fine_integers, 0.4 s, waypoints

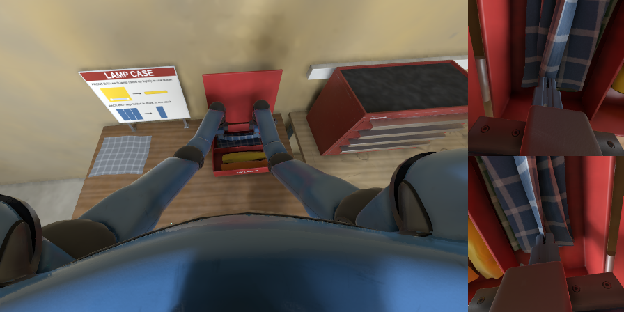R 623 -191 50, -1 0 -100, 100 -3 -1, 2. L 630 18 50, -1 0 -100, -100 4 1, 2. Base. Head -6 63. Camera 95 -7 833, 45 -5 -89, -10 -99 0
62287,-19076,5042,-22518,-21828,51,224,63004,1797,5039,21722,-22613,-127,162,0,0,0,-1016,10979

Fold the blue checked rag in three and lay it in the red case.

61139,-19068,4049,-22305,-21632,540,116,61849,1789,4074,21535,-22397,-612,126,10,0,0,-1023,10976
